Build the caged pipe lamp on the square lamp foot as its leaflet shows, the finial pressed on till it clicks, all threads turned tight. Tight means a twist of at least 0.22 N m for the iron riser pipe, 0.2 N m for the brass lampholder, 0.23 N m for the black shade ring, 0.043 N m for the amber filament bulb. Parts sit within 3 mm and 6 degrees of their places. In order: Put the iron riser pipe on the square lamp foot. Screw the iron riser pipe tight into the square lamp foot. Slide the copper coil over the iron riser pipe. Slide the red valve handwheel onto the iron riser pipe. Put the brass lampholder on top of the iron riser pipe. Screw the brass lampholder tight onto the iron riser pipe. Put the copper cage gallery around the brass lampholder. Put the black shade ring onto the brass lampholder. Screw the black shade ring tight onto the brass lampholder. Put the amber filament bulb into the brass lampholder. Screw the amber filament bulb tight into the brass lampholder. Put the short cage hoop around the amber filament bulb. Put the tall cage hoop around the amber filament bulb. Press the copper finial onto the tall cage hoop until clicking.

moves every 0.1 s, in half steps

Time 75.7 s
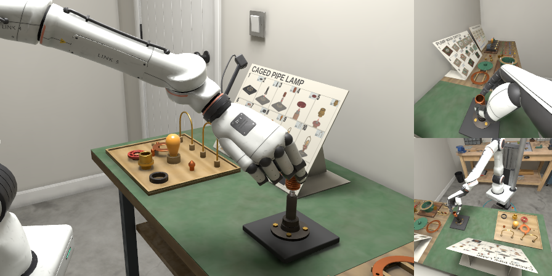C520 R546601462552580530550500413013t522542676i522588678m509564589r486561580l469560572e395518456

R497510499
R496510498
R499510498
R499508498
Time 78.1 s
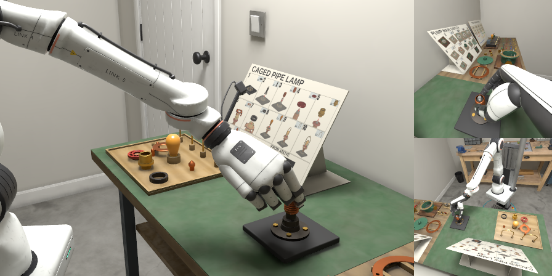C520 R546614462552580530550500413013t522541676i522588678m509564589r486561580l469560572e401519457

R499508498
R497510499
R500510500
R500506500
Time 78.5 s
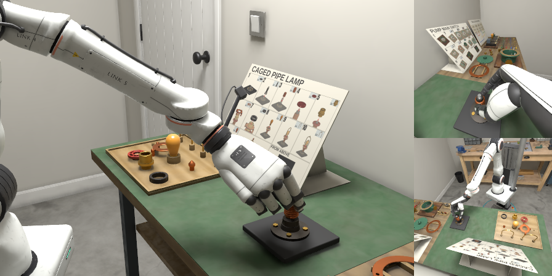C520 R546617462552580530550500413013t521541676i522588678m509564589r486561580l469560572e402519457

R499504498
R499502498
R499504498
R497504499
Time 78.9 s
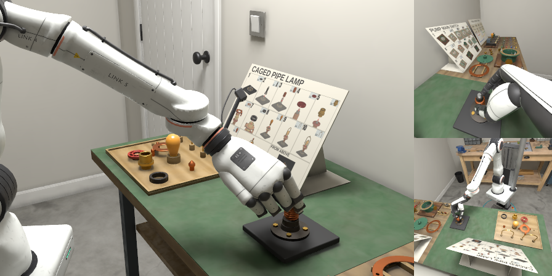C520 R546618462552580530550500413013t521541676i522588678m509564589r486561580l469560572e403519457

R499504498
R499502498
R499498498
hold
hold
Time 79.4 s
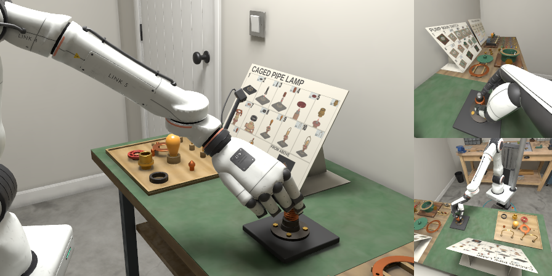C520 R546618462552580530550500413015t521540676i522589678m509564589r486561580l469560572e403519457

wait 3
Ri502486496
Rt501507498i501493498
Rt500499500i500501500
hold
Rt500499500i500502500
Rt500498500i499502500
Rt500497500i499503500
Rt500492500i499509500m500501504r500500504l500499502
Rt500494500i500508500m500498509r500499506l501497507
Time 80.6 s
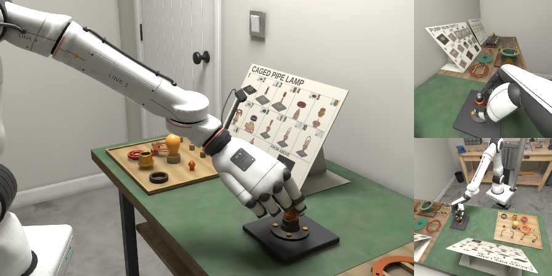C520 R546618462552580530550500413022t521536677i521594678m509564590r486561580l469559573e403519457

Rt500498500m500499506r500497510l501498505
Rm500498509l501498507
Rm500499507r500500504l501499506
Rm500500507r500500503
